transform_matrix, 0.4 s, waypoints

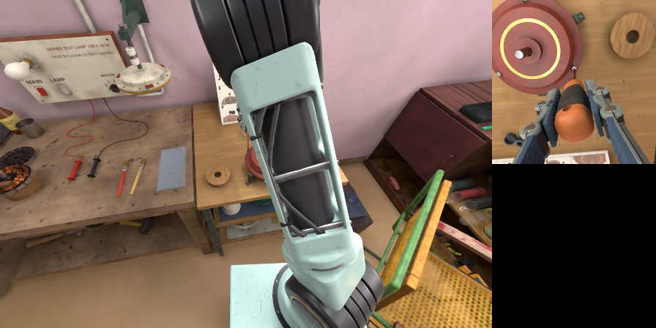R 534 104 225, -1 0 -100, -34 94 0, 31. Base. Camera -4 132 669, 62 -2 -78, -4 -100 0
matrix: -0.940 -0.341 -0.011 0.534 -0.341 0.940 -0.001 0.104 0.011 0.002 -1.000 0.225; gripper: 0.031
base: 0.000 0.000 0.000

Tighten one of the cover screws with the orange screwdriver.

matrix: -0.267 -0.964 -0.010 0.535 -0.964 0.267 -0.004 0.103 0.007 0.009 -1.000 0.225; gripper: 0.001
